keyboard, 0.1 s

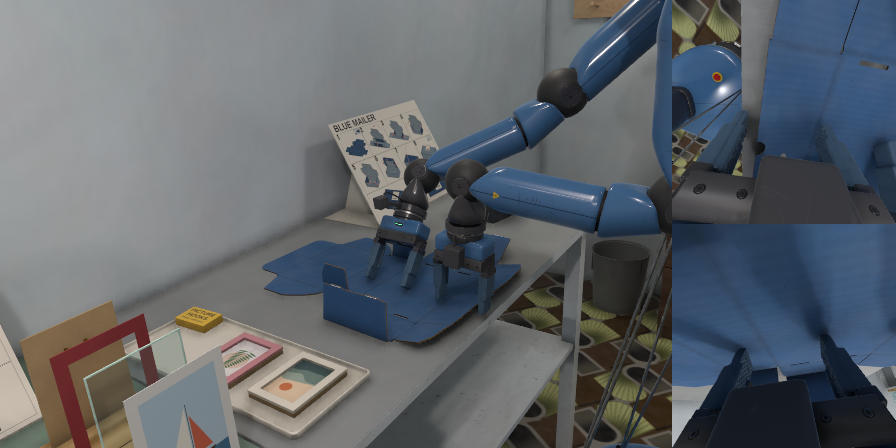R 68 515 1117, -39 81 -45, 76 0 -65, 79. L 193 507 990, -4 100 3, -75 -5 66, 79. Base. Camera 535, -3 33 94, 100 8 0

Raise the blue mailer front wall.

L> a1 f1 s1
